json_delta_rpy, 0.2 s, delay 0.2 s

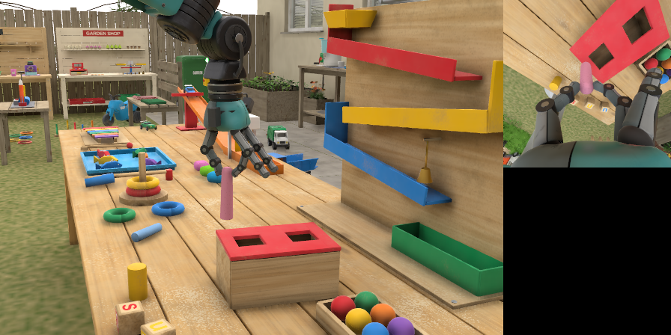R 648 160 229, 3 2 -100, 71 -70 1, 16, tips 0 -17 121, 19 80 114, 0 14 123, -19 80 114. Camera 357 -718 446, 35 91 -23, 93 -36 0

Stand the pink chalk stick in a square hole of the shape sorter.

{"arm": {"position": {"x": 6.4, "y": -4.1, "z": -8.8}, "rotation": {"roll": 0.1, "pitch": -0.2, "yaw": -0.9}, "grip": 0.01, "middle": {"middle_x": 0.0, "middle_y": 1.0, "middle_z": 0.0}}}
